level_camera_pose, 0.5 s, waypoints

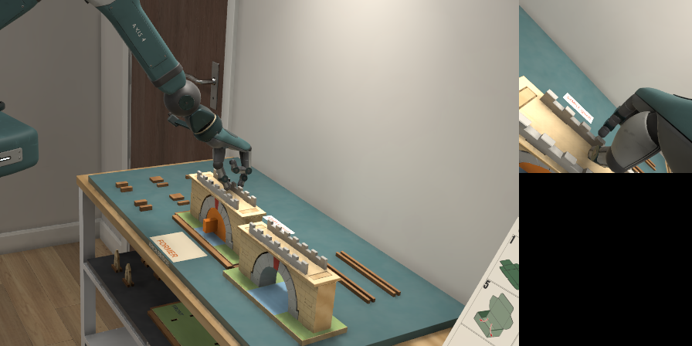R -14 582 1502, 11 99 -7, 89 -7 46, 8, tips 15 30 124, 16 63 125, 7 43 69. Base. Camera 732, 2 35 94, 100 -7 0
R496645626511599493589493546008t500500500i500500500m500500500 B500500500

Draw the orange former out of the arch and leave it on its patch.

R497639624511599499592490538020t500492500i500509500m500500505
